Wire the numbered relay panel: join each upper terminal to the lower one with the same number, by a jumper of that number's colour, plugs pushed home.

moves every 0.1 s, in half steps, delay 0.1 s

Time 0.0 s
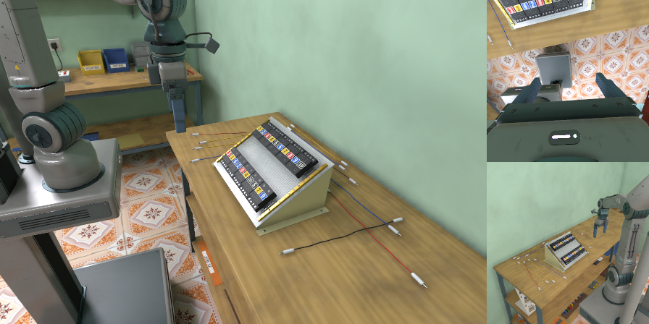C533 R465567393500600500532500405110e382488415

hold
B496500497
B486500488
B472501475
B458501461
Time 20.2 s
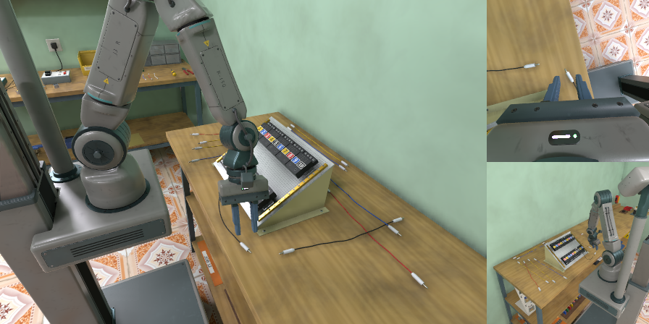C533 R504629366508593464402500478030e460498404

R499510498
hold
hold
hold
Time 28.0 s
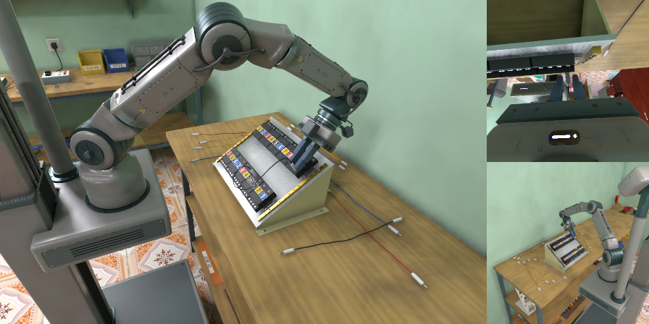C533 R536606405446581475543500409018e492523393

R520470512
R532448524501502497500
R534434545504502491506
R526432568506504486500e493490522
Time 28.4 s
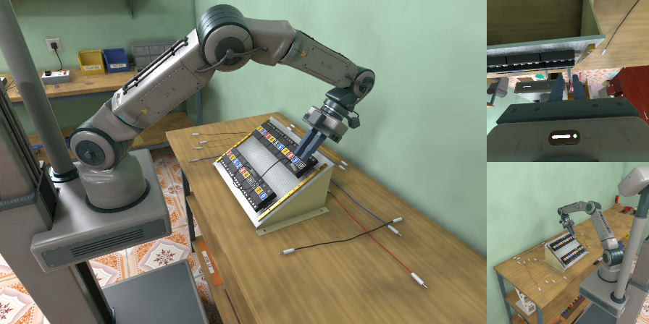C533 R541598409447581476542500409018e493524395

R514444589510506479500
R504462604511510474500
R497480612513510469500
R494490615513512464500
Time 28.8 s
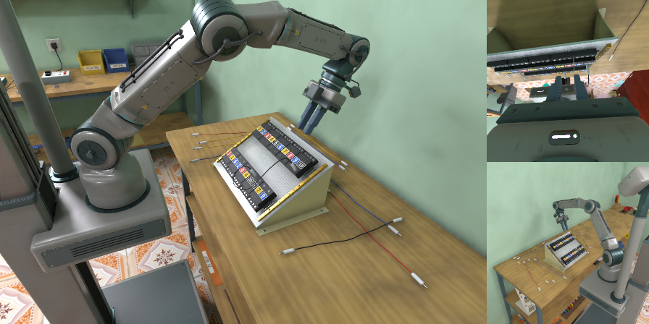C533 R544588427459590484537500407024e490520400

R497498618514512461500
R498502620513512460500
R499506617514512457500
R499508617513514455500
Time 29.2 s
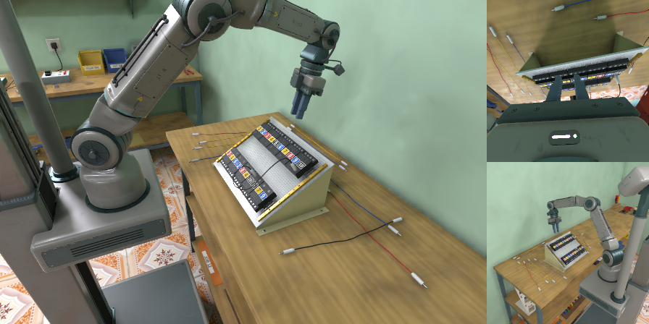C533 R543588451484599495530500405024e481512406

R500514614512514453500e458474533
R501524612512514453500
R503536606509514453500
R504548599508514453500
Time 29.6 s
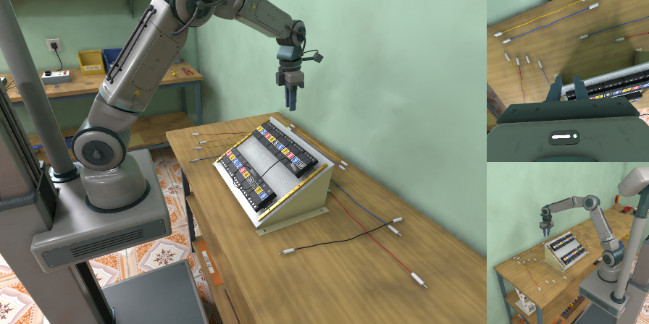C533 R542592473515599504520500402024e473507413

R504560595506514454500
R503570586506514454500
R503576580505512457500
R500582574504510460500
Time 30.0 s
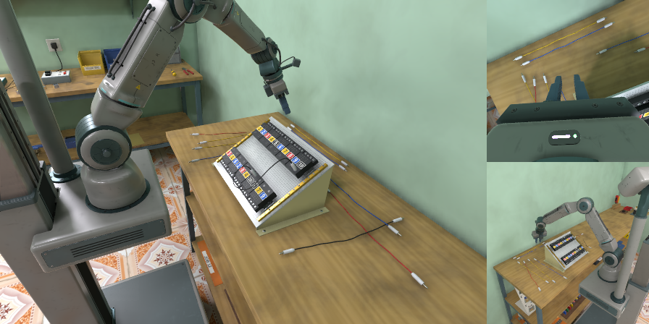C533 R543604492545589505511500401024e467508428

R502584569501510463500
R501584567501510466500
R501580560502508472500e475570605
R501572551501506479500
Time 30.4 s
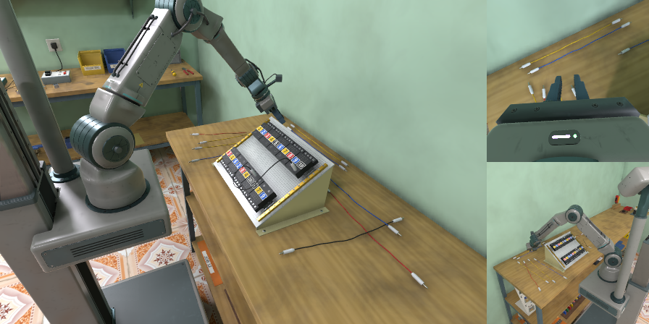C533 R542621506565576503504500400024e460517451

R502556535500504487500
R499536525
R499518512
R502506504499500498500
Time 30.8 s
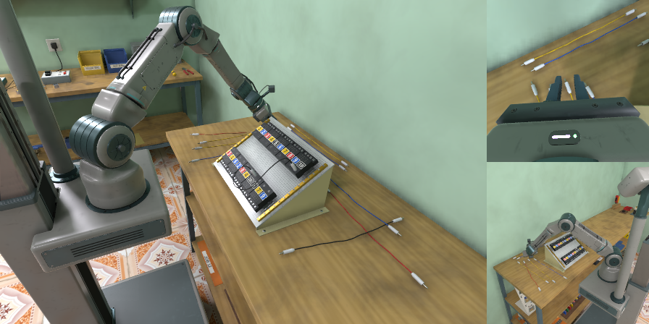C533 R542631513570571502502501400024e458528464

hold
hold
hold
hold
hold
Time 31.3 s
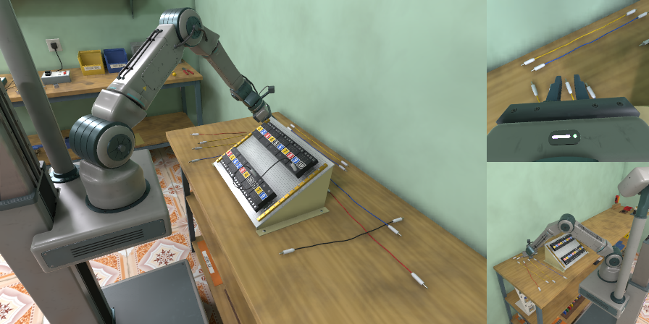C533 R542631514571571501502500400024e458529465

R497520499500496500500
R493540499500494500500
R493548499500494500500
R498536501
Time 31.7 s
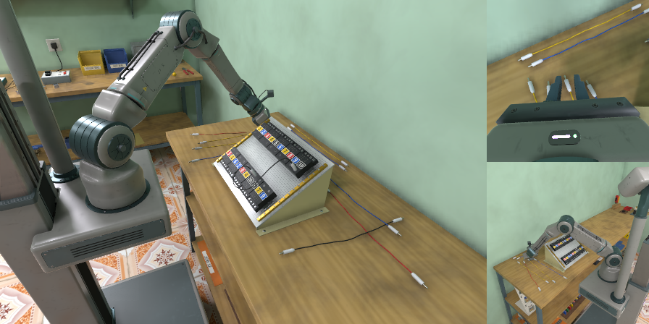C533 R541636514571571503505500400024e457531466

R500524500
R500514500
R500506500
hold
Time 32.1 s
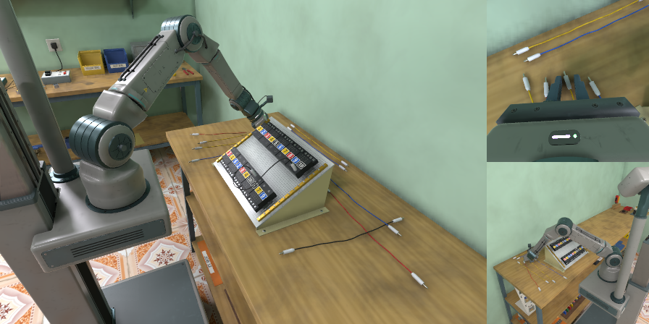C533 R541640514571570504505500400023e457534469

hold
R502502499501500502476
hold
hold
hold
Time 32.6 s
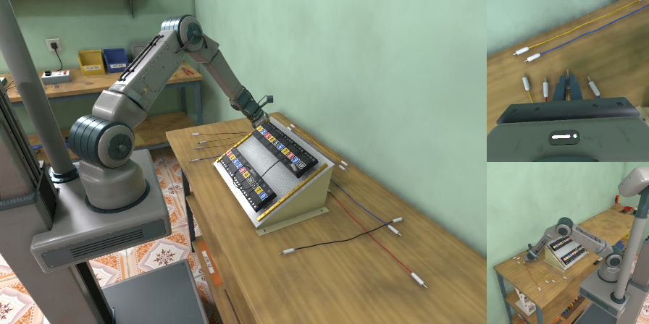C533 R541640513571571504506501400008e457534469

R500502500
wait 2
R500490500
R498474501
R494442496499500503500
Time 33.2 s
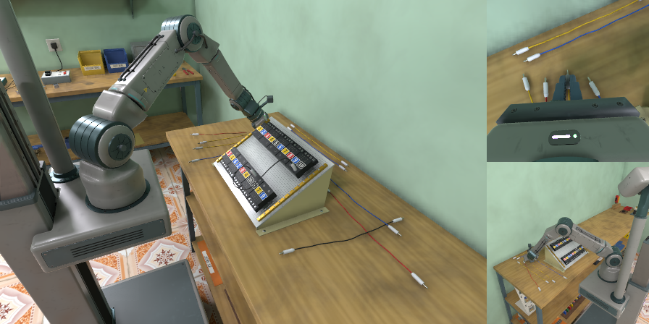C533 R541640513570571504506500400008e457534469

R486416494500500504500
R475396490499498507500
R467392488499498507500
R458390488499496507500
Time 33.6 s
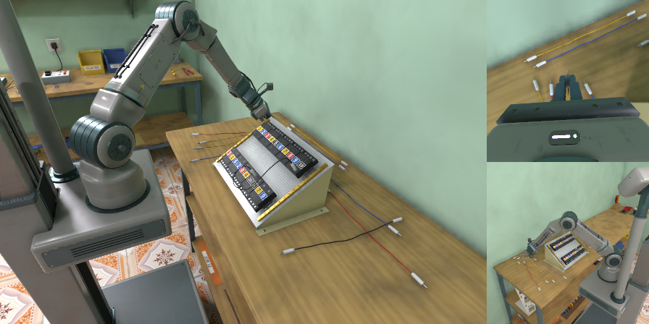C533 R538625513569573505506500400008e456523460

R454392485500496509500
R452392484498496510500
R453392483499498512500
R452392486499496512500
